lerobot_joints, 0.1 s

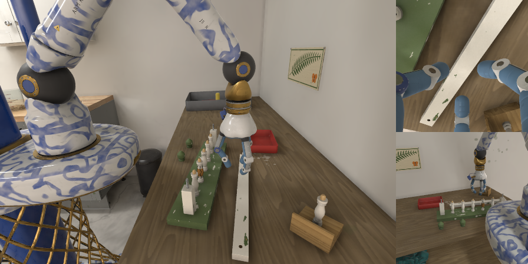R joints 5 38 7 105 -8 37 18, 520 4 98, 0 -1 -100, 98 -19 1, 40, tips 0 -24 147, 24 14 147, -28 16 147. Torso joints 581. Base. Camera 448 -472 391, -6 92 -38, 100 4 -6
{"j1.pos": 4.9, "j2.pos": 37.9, "j3.pos": 7.2, "j4.pos": 105.3, "j5.pos": -8.1, "j6.pos": 37.0, "j7.pos": 18.3, "grip.pos": 28, "thumb_x.pos": 0.0, "thumb_y.pos": -24.4, "thumb_z.pos": 146.8, "index_x.pos": 24.0, "index_y.pos": 13.8, "index_z.pos": 146.5, "middle_x.pos": -28.0, "middle_y.pos": 16.2, "middle_z.pos": 146.8, "t1.pos": 581.4, "forward.pos": 0.0, "left.pos": 0.0, "turn_left.pos": 0.0}

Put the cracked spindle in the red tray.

{"j1.pos": 3.9, "j2.pos": 29.0, "j3.pos": 7.8, "j4.pos": 115.2, "j5.pos": -7.1, "j6.pos": 36.4, "j7.pos": 19.7, "grip.pos": 23, "thumb_x.pos": 0.0, "thumb_y.pos": -24.4, "thumb_z.pos": 146.8, "index_x.pos": 20.7, "index_y.pos": 12.0, "index_z.pos": 146.5, "middle_x.pos": -21.0, "middle_y.pos": 12.4, "middle_z.pos": 146.8, "t1.pos": 581.3, "forward.pos": -0.1, "left.pos": 0.0, "turn_left.pos": 0.0}
